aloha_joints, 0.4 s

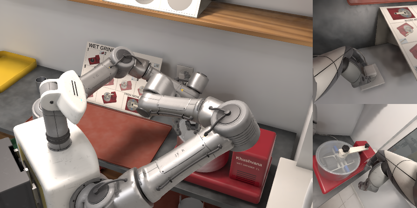R joints 115 44 -84 132 88 -98 137, 505 -19 294, -1 0 -100, 89 -45 -1, 27, tips 14 20 134, 16 80 135, 7 47 80, -11 44 71. L joints 89 44 -108 73 56 -82 -57, 816 415 179, 43 90 1, -3 1 100, 20, tips 14 -25 134, 17 -74 135, 7 -48 68, -11 -47 60. Torso joints 710. Base. Camera -170 -860 1197, 44 68 -59, 84 -54 1
[1.558, 0.768, -1.884, 1.276, 0.985, -1.436, -0.989, 0.19, 0.014, -0.025, 0.134, 0.017, -0.074, 0.135, 0.007, -0.048, 0.068, -0.011, -0.047, 0.060, 2.015, 0.765, -1.463, 2.309, 1.533, -1.705, 2.387, 0.26, 0.014, 0.020, 0.134, 0.016, 0.080, 0.135, 0.007, 0.047, 0.080, -0.011, 0.044, 0.071, 0.710, 0.000, 0.000, 0.000]

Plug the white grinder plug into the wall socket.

[1.545, 0.765, -1.885, 1.217, 0.985, -1.399, -1.028, 0.05, 0.018, -0.065, 0.117, 0.023, -0.033, 0.116, 0.007, -0.048, 0.067, -0.011, -0.047, 0.060, 2.014, 0.760, -1.465, 2.303, 1.532, -1.705, 2.384, 0.27, 0.014, 0.020, 0.134, 0.017, 0.081, 0.135, 0.007, 0.047, 0.079, -0.011, 0.044, 0.071, 0.710, 0.000, 0.000, 0.000]
